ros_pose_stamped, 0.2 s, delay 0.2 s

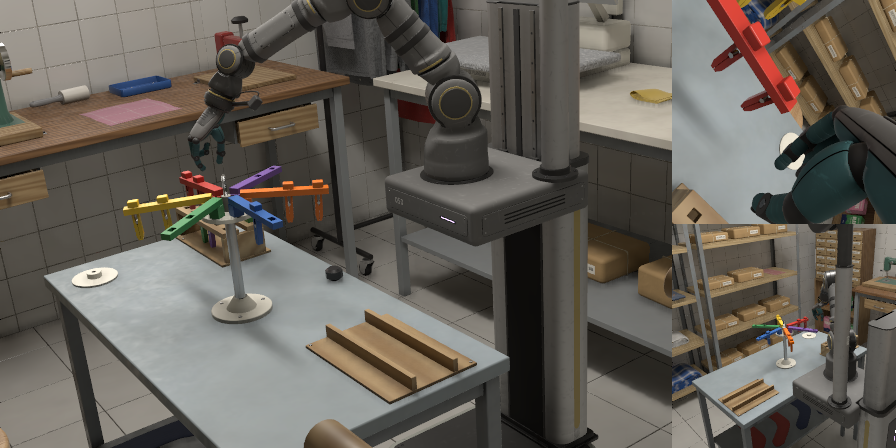R 463 -307 241, -14 -17 -98, 99 0 -14, 15, tips 13 20 104, 13 59 105, 5 36 62. Base. Camera 1199 1418 775, -48 -81 -35, -84 54 -9
pose: {position: {x: 0.4634, y: -0.3074, z: 0.2406}, orientation: {x: 0.699, y: 0.707, z: -0.110, w: 0.009}}
gripper: {position: 0.0150}
thumb: {thumb_x: 0.0129, thumb_y: 0.0200, thumb_z: 0.1043}
index: {index_x: 0.0126, index_y: 0.0588, index_z: 0.1051}
middle: {middle_x: 0.0051, middle_y: 0.0364, middle_z: 0.0620}
base: {forward: 0.0000, left: 0.0000, turn_left: 0.000}

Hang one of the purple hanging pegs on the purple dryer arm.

pose: {position: {x: 0.4451, y: -0.3941, z: 0.1600}, orientation: {x: 0.698, y: 0.716, z: -0.022, w: 0.006}}
gripper: {position: 0.0153}
thumb: {thumb_x: 0.0131, thumb_y: 0.0198, thumb_z: 0.1043}
index: {index_x: 0.0124, index_y: 0.0589, index_z: 0.1051}
middle: {middle_x: 0.0047, middle_y: 0.0366, middle_z: 0.0614}
base: {forward: 0.0002, left: -0.0002, turn_left: 0.000}
